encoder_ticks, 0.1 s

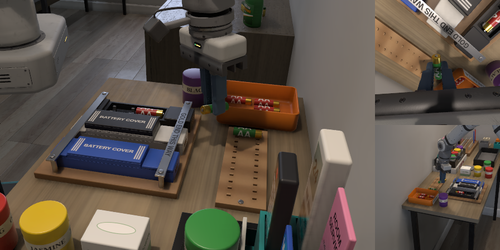R joints 45 36 97 4 42 108, 479 -406 79, 10 -3 -99, -41 91 -7, 13. Torso joints 451. Camera 350 -929 376, 14 83 -53, 99 -15 2
2561,2454,3151,2094,2524,3272,13,451

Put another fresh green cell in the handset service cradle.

2566,2426,3201,2069,2543,2972,0,451
